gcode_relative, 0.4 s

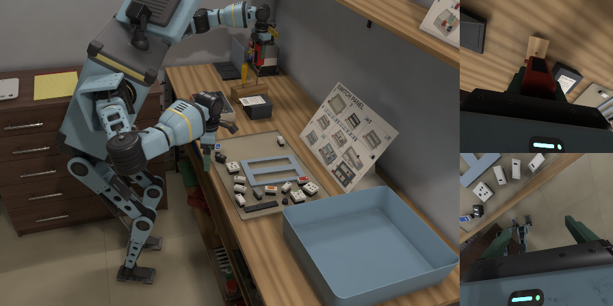R 401 -335 193, 0 0 -100, 0 -100 0, 110. L 590 497 237, 0 1 -100, 53 -85 -1, 42. Base. Camera 488 -1450 1027, -1 81 -59, 100 4 4

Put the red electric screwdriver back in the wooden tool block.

T2 G91 G1 X-0.2 Y0.0 Z-6.1 A0.0 B0.0 C0.0 S32.0
